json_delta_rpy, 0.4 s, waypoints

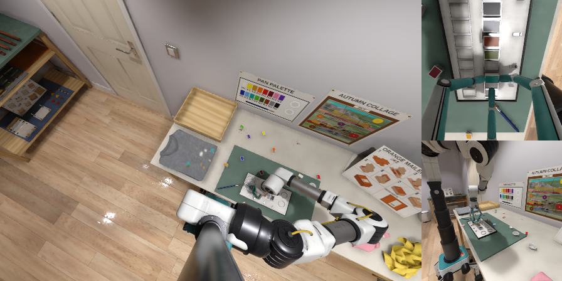R 252 -177 840, 0 14 -99, -86 51 7, 27, tips 0 -22 199, 19 12 200, -13 7 198. Base. Camera 25 13 2038, 33 15 -93, 40 -92 -1

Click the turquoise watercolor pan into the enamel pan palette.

{"arm": {"position": {"x": 2.1, "y": 0.0, "z": -7.6}, "rotation": {"roll": -0.6, "pitch": 0.3, "yaw": -2.0}, "grip": 0.07, "thumb": {"thumb_x": 0.0, "thumb_y": 2.5, "thumb_z": -0.5}, "index": {"index_x": -3.5, "index_y": -4.0, "index_z": -1.0}, "middle": {"middle_x": 0.0, "middle_y": -0.1, "middle_z": -0.1}}}
